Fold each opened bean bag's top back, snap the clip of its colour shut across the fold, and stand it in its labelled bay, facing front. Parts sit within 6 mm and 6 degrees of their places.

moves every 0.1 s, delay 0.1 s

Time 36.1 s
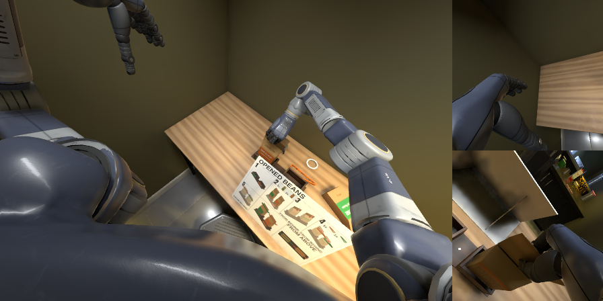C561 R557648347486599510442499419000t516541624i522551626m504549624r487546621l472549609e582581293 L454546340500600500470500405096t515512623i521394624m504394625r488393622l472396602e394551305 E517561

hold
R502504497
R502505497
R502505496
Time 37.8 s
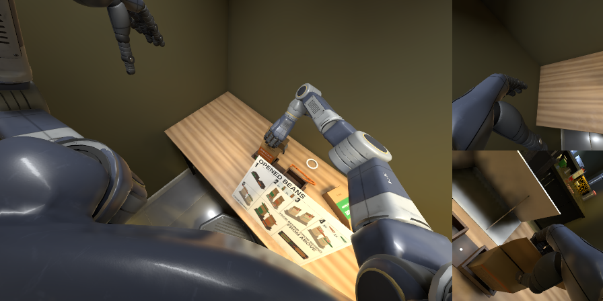C561 R557650347486599509442499419039t515517624i521573626m504569625r487569622l472573609e581582293 L454546340500600500470500405096t515512623i521394624m504394625r488393622l472396602e393551305 E517561

Rt500502500m500506500
hold
R501498497
R501496497
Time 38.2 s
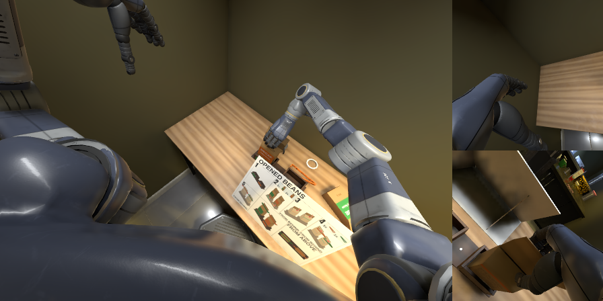C561 R557650347486599509442500419041t515519624i521575625m504574625r488575622l472577609e581582293 L454546340500600500470500405096t515512623i521394624m504394625r488393622l472396602e393551305 E517561

R502490497
R503481496
R504473495e515490496 L501499498
R505467495
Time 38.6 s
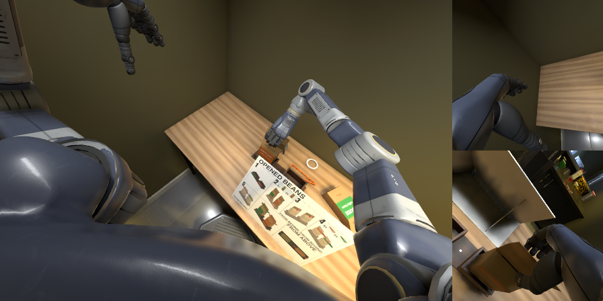C561 R558642346486599510442500419041t515519624i521575625m504574625r488575622l472577609e587580291 L454546340500600500470500405096t515512623i521394624m504394625r488393622l472396602e393551305 E517561

R506467495
R505472495
R503481496
hold
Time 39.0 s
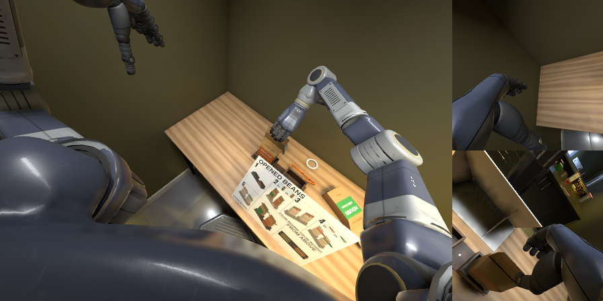C561 R560631345486599510442500419041t515519624i521575625m504574625r488575622l472577609e591576290 L454546340500600500470500405096t515512623i521394624m504394625r488393622l472396602e393551305 E517561

hold
hold
Ri500501500
Rt500493502i500509502m500505501r500494498l500499500
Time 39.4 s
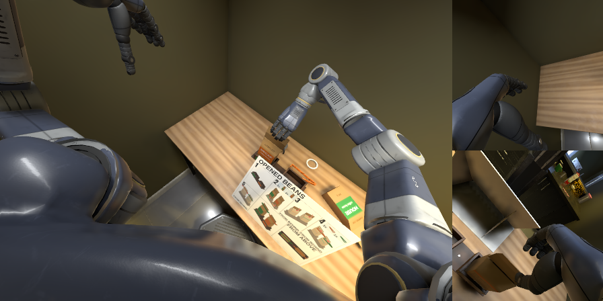C561 R560630345486599509442500419041t515519624i521575625m504574625r488575622l472577609e591576289 L454546340500600500470500405096t515512623i521394624m504394625r488393622l472396602e393551305 E517561

Rt500482502i501518502m501515502r501480487l503485496
Rt500474500i502526499m502525501r502466464l506467481
Rt500477497i502518498m502525499r502473456l506465460
Ri501512497r502488465l504481461
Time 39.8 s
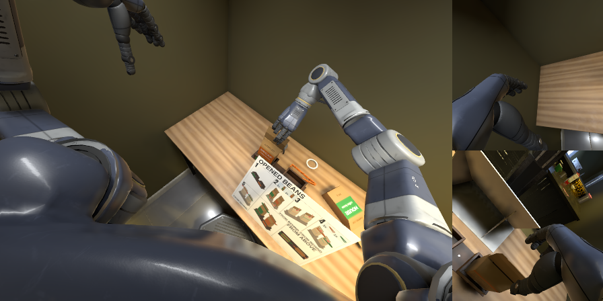C561 R560631345486599509442499419091t515494625i523601626m506599627r489541587l478543588e591576290 L454546340500600500470500405096t515512623i521394624m504394625r488393622l472396602e393551305 E517561

Rm501508499r501498483l501495474
Rl500501489
Rm500501500r500500498
Rr500501496l500501497
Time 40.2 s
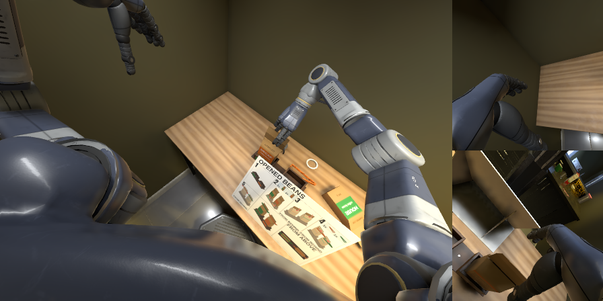C561 R560631345486599509442499419096t515488623i523606624m506607626r490539570l479539561e591576290 L454546340500600500470500405096t515512623i521394624m504394625r488393622l472396602e393551305 E517561

Li501500500r500508501l500501501
Rr500500498 Li502500500m501500500r500538496l502520507
Rr500500499 Li502500500m502500500r502563471l505552498
Lr502552450l507562471
